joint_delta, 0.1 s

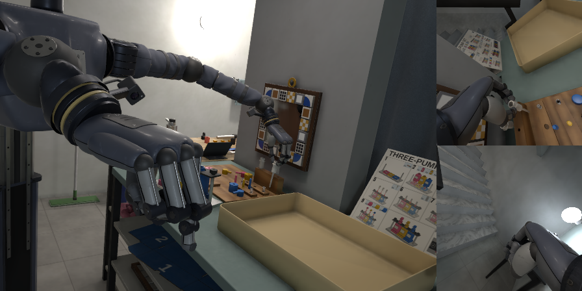R joints 94 62 -97 96 41 -40 60, 688 -331 295, 43 1 -90, 90 -1 43, 0, tips 21 44 80, 18 47 124, 6 44 75, -10 40 66, -22 39 60. L joints 84 84 -105 60 134 -47 -60, 475 654 135, 0 0 -100, -96 28 0, 13, tips 15 -32 123, 23 -60 125, 7 -60 125, -10 -40 62, -21 -39 56. Torso joints 787. Base. Camera 839 -593 456, -43 88 -22, 88 46 12

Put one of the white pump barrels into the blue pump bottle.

R500501500501500500500500t500500500i500501501m500500500r500500500l500499500 L548539533559410458573487t501495499i500503499m500503498r500499498l500500499
